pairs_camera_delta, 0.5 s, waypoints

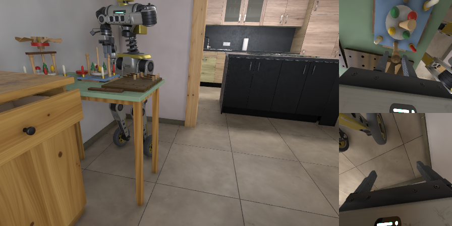R -525 -158 1928, 4 92 40, -91 -13 39, 110. L -398 -371 1193, -4 93 36, 22 -34 91, 37. Base. Camera 1032, 4 -93 -36

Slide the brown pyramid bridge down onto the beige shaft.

R: position x=+0 y=+0 z=+0 | L: position x=+19 y=-15 z=-81 rotation rx=+0.4 ry=-0.7 rz=-0.4 grip=+6
